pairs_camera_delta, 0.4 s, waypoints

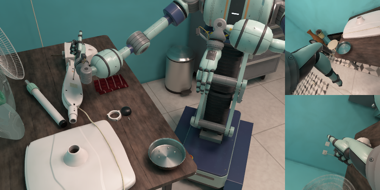R -359 -253 1410, -84 -53 13, 43 -50 75, 0, tips 68 94 80, 22 39 60, 5 38 58, -12 34 51. L 243 -53 1203, 0 77 64, 37 -59 71, 96, tips 15 12 123, 21 -106 124, 4 -106 125, -13 -107 122. Camera 982, 0 -77 -64

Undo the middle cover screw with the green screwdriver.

R: position x=-1 y=+1 z=+2 rotation rx=-0.2 ry=+0.1 rz=+0.0 thumb thumb_x=-4 thumb_y=+2 thumb_z=+0 index index_x=+0 index_y=+5 index_z=-3 middle middle_x=+0 middle_y=+6 middle_z=-5 ring ring_x=-1 ring_y=+5 ring_z=-4 | L: position x=+0 y=+0 z=+0
